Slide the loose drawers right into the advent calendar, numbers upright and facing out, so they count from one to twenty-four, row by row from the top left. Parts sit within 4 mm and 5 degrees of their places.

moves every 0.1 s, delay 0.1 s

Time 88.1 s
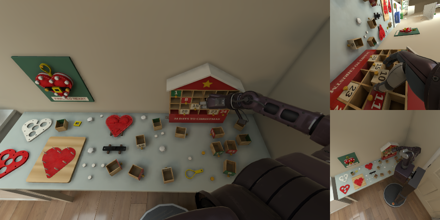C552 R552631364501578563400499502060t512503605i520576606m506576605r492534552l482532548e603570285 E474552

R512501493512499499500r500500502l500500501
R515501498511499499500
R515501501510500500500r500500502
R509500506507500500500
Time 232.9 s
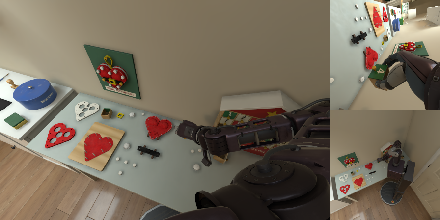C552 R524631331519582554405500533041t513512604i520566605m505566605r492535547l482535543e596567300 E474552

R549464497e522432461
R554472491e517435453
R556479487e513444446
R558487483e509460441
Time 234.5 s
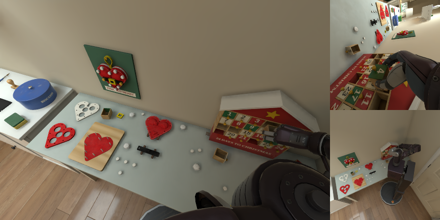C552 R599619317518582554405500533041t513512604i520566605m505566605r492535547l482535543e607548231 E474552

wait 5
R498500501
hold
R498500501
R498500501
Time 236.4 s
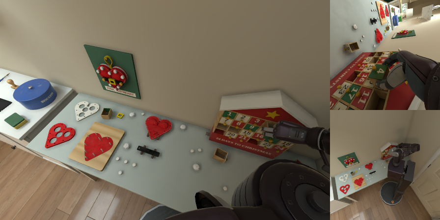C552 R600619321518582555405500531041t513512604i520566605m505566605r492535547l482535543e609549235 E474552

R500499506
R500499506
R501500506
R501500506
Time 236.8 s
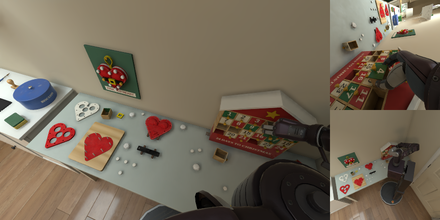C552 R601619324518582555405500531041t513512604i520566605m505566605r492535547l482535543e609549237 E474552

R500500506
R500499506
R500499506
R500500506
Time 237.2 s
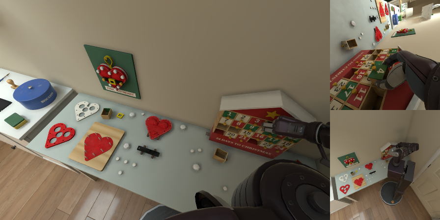C552 R602619326518582555405500531041t513512604i520566605m505566605r492535547l482535543e610549239 E474552

R500500506
R501500506
R500499505
hold
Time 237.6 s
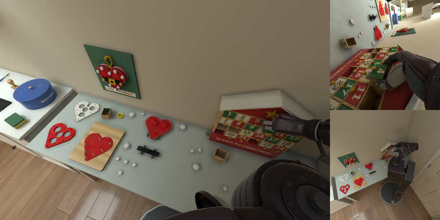C552 R602619328518582555405500531041t513512604i520566605m505566605r492535547l482535543e610550241 E474552

hold
hold
Rt500509499i500495499m500496499
Rt500499500i500499500m500499500
Rt500498500i500502500m500502500
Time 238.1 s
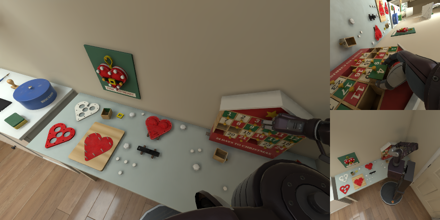C552 R602619328518582555405500531042t513511604i520566605m505566605r492535547l482535543e610550242 E474552

R498500500t500497500i500505500m500504500
R497500498t500492500i500510500m500510500r500500501l500500501
R496500495t500493500i500508500m500508500r500499505l500499504
R495500489501499499500t500496500r500499504
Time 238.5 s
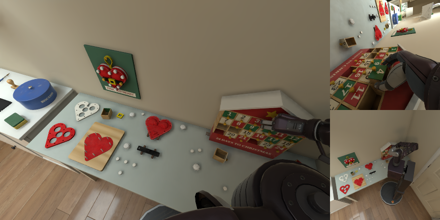C552 R602619328518582555405500531055t512505604i520573605m505573605r492535548l482535543e610549241 E474552

R494500485503499498500i500501500l500499502
R493500483506500498500r500500502l501499503
R495500484509501497500
R502501488511501496500
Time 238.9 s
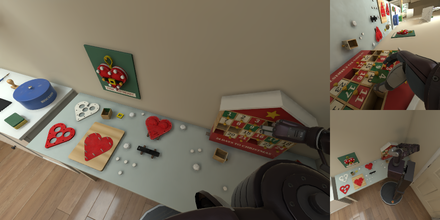C552 R600619322520578559405500531060t512503604i520576605m505576605r492534552l482533548e609550235 E474552

R509501491511500495500r500500502l500500502
R514502494510500496500
R514502497509500497500e493516489
R511501503507500498500r500500501e498508498
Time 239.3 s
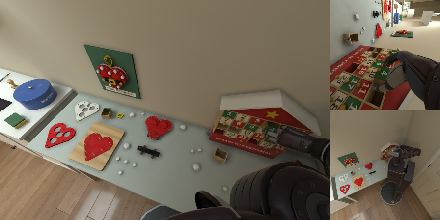C552 R605619319524567570405501532060t512503604i520576605m505576605r492534554l482533550e604559225 E474552

R507500509r500500501
R504500514501500499500
R504500515
R503500513
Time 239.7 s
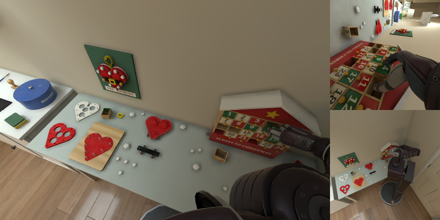C552 R608619323525563573405501531060t512503604i520576605m505576605r492534555l482533550e605561226 E474552

R502499511
R501499508
R500499506
hold
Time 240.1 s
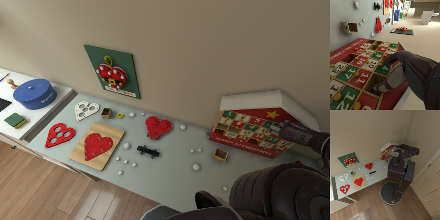C552 R609619326525563573405501531060t512503604i520576605m505575605r492534555l482533550e606562230 E474552

hold
Rm500501501
hold
R499500501
R495500497t500495500i500505500m499507500
R488499488m499509500
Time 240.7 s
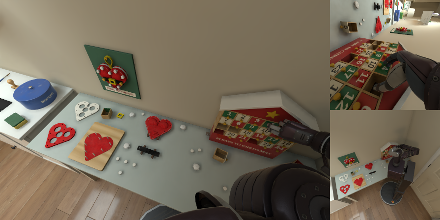C552 R609619327525563574405501531060t512503604i520576605m506575605r492534555l482533550e606562231 E474552

R475496484499499499500m499506500
R461492487498499499500m500501500
R449489498498499500500m500498500
R443488509498499501500
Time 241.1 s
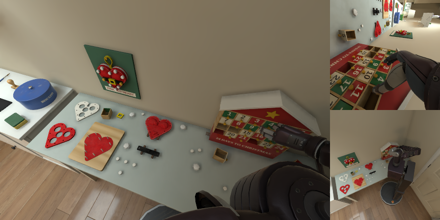C552 R598617322525564573405502531071t512498604i520580605m505582605r492534555l482533550e605557226 E474552

R440487517497499501500
R440488520497499500500
R440492521497499500500
R440498521498499501500
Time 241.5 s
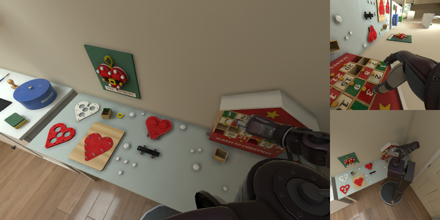C552 R575613327524567570405503530070t512498604i520580605m505581605r492534555l482533550e610542240 E474552

R442509519497498501500
R447522517497497501500
R460536512498497501500
R479547507499497501500
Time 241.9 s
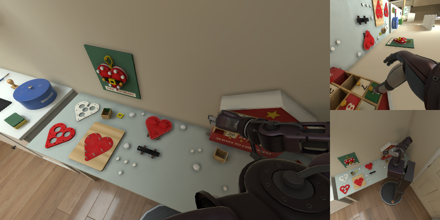C552 R553618334521571568404502527070t512498604i520580605m505581605r492534555l482533550e610541269 E474552

R494550501499497501500e489524538
R502545497499497500500e488516533
R504536496499498500500
R503524498500498500500
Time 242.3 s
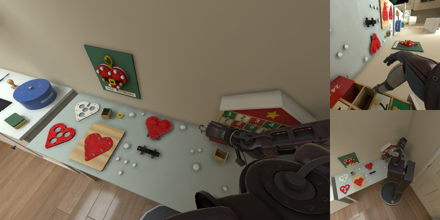C552 R551638334517571568403502523070t512498604i520580605m505581605r492534555l482533550e606552286 E474552

R501514499
R500506499500499500500
hold
hold
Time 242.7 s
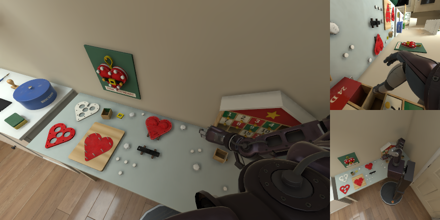C552 R551643334516571568402501521070t512498604i520580605m505581605r492534555l482533550e604555291 E474552

hold
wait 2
B498500496
B493501484
B485503466
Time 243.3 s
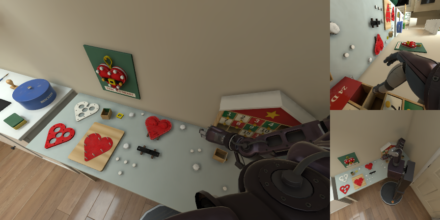C552 R552643334516572568402502521070t512498604i520580605m505581605r492534555l482533550e604554291 E474552

B477505449
B472506437
B469506432
B469506431
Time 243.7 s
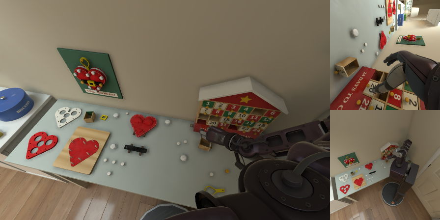C552 R551643334516571568402501521070t512498604i520580605m505581605r492534555l482533550e601554294 E474552

B471506436
B476506446
B483504461
B491502479
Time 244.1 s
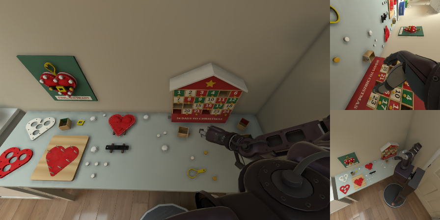C551 R551643334516571568402501521070t512498604i520580605m505581605r492534555l482533550e602555294 E474552

hold
hold
hold
hold
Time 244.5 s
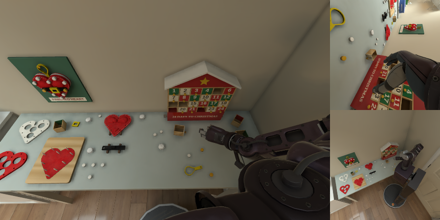C552 R551643334516572568402501521070t512498604i520580605m505581605r492534555l482533550e604555290 E474552

hold
hold
hold
hold
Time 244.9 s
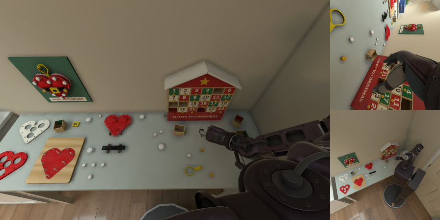C552 R552643334516571568402501521070t512498604i520580605m505581605r492534555l482533550e604555291 E474552

R493503506499499500500
R486507513
R477512520498498501500
R471516526498498501500
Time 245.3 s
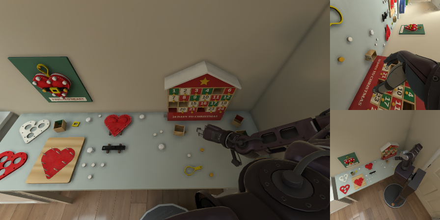C552 R548645338515572568402501520070t512498604i520580605m505581605r492534555l482533550e602556293 E474552

R465518529497498501500
R461518530497499501500
R459517529498499501500
R459516528498498501500
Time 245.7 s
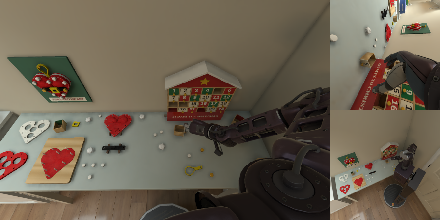C552 R534652349512575565402500518070t512498604i520580605m505581605r492534555l482533550e593564305 E474552

R464517523
R471518517499499500500
R481518510
R489516505
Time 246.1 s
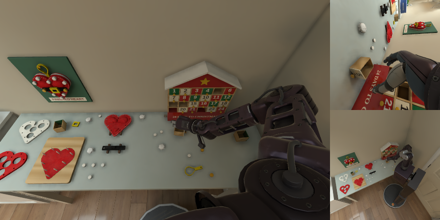C552 R521660357510576564401500516070t512498604i520580605m505581605r492534555l482533550e580571315 E474552

R496512501
R498507500
R499503499
hold
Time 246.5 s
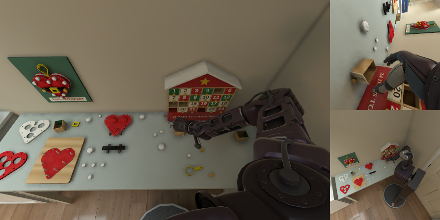C552 R519664359510576564401500516070t512498604i520580605m505581605r492534555l482533550e576575316 E474552

R500500499
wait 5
R500499498
hold
hold
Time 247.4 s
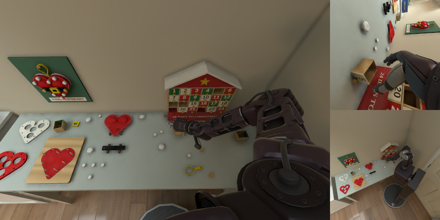C552 R519664358510576564401500516070t512498604i520580605m505581605r492534555l482533550e576576316 E474552

hold
R500509499
R500519499499500500500
R500524499
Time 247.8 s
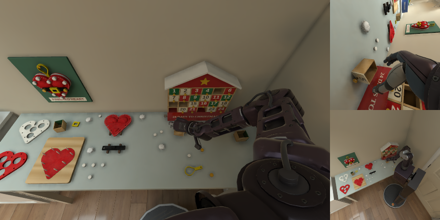C552 R520665358510576564401500516070t512498604i520580605m505581605r492534555l482533550e576576316 E474552

R499522499t500504500i500496500m500496500
R499516499t500506501i500497501m500498500
R499510499t500503500i500497500m500497500
Rt500507500i500496500m500497500
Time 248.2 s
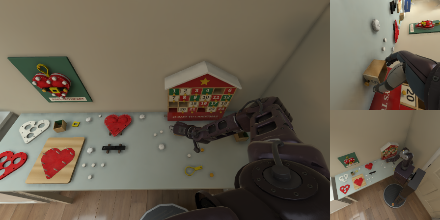C552 R520674358510577563401500516064t512501605i520578605m505578605r492534555l482533550e572583315 E474552

R499501499t500499500i500499500m500499500
Rt500498500i500501500
Rt500503500i500496500m500495500
Rt500503500i500496500
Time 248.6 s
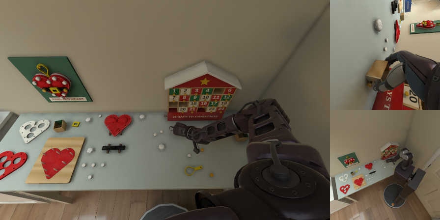C552 R520675358510577563401500516061t512503605i520576606m505577605r492534555l482533550e572584315 E474552

Rt500503500i500496500m500495500
Rt500500499i500496500m500495500
Rt500499500i500500499m501500500
Rt500507500i500499500m500498499l500500499
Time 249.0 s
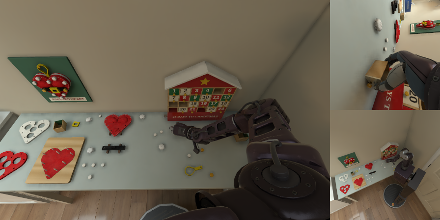C552 R520675358510577563401500516054t513504604i520571606m505571606r492534555l482533550e572584315 E474552

Rt501516500i500495500m500495499r500500497l500500498
Rt501519499i499492500m500491499
Ri499491500l501500498
Rt501518498i499489499m500489498r500500498l501501498
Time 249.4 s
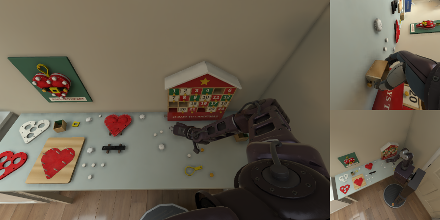C552 R520675358510577563401500516051t513507605i520571605m505571605r492534552l482533548e572584315 E474552

Rr500500498
Rr499500498l500500498
Ri500491500r499500498l500500498
R500498499
R500490499t500519498r500501498l500500498
R501479499
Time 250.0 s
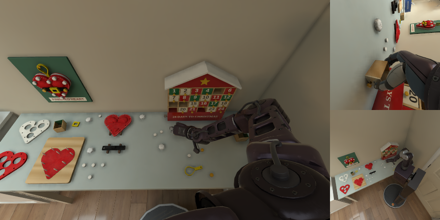C552 R520675358510577563401500516051t513507605i520570606m505570605r491534549l482534545e572584315 E474552

R506468498500505501500e515477502
R514465496500510501500e519473499
R524475492500517500500t501519498i499491499r500501499l500501499
R532489489500523499500
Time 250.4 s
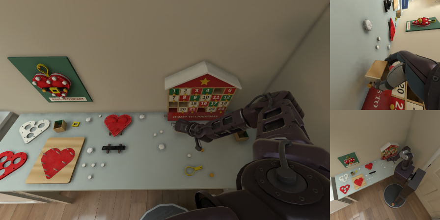C552 R523665357514577562403499522051t512507605i520570606m506570605r492535548l482533544e577576315 E474552

R533498488500526499500
R530500489501527500500
R526501488501526500500
R523505488501525500500
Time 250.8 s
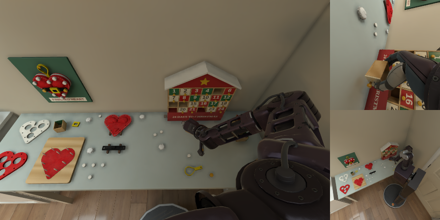C552 R536662353534577554416500554051t512507605i520570605m506570605r492536547l482534543e582574312 E474552

R518517491500519499500e492513501
R510528494500512499500e485519503
R504529497e485519503
R500523498
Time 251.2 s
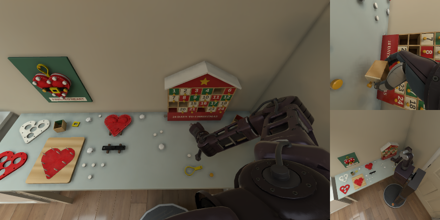C552 R544668350547577543433500574051t512507605i520570605m506570605r492536547l482534543e580579312 E474552

R500514499500500500500
R499508499
hold
hold
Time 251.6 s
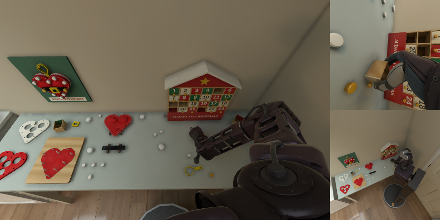C552 R545675349548577543434500575051t512507605i520570605m506570605r492536547l482534543e576584312 E474552

R499499500
hold
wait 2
Rt501510500i500496500m500495500
Rt500501500i500499500m500499500
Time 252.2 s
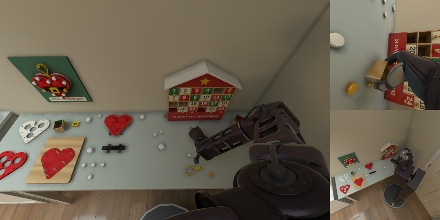C552 R545675349548577543434500575051t512507605i520570605m506570605r492536547l482534543e576584312 E474552

Rt500498500i500502500m500502500
Rt500496500i500504500m500504500
Rt500492500i500510500m500510500r500500501l500500501
R499498499r500499504l500499504
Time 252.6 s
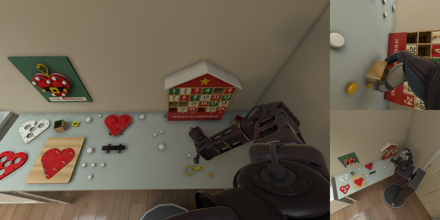C552 R545675349548577543434500575058t513503605i520574606m506574605r492536547l482534543e576584312 E474552

R499493499t500497500i500505500m500505500r500499503
R499489500r500499505
R500487500r500499504l501499503
R500487499r500499504
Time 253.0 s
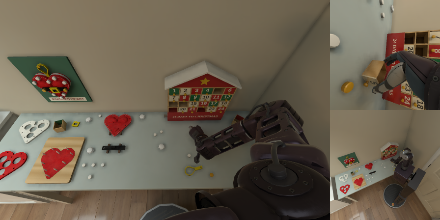C552 R544672349548577543434500575070t512498605i520581606m506581606r492534552l482533547e577582312 E474552

R500490499r500500502
Rr500500501l500500501
Rl500500501
hold
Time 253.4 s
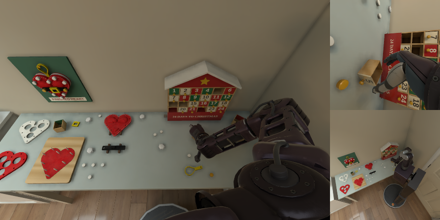C552 R545669349548577543434500575070t512498605i520581606m506581606r492534555l482532549e579580312 E474552

hold
R498489499t500503500i500496500m500495500
R497478499498498502500
R496474500495492506500t500503500
R495476500492485511500t500499500i500501500m499500500
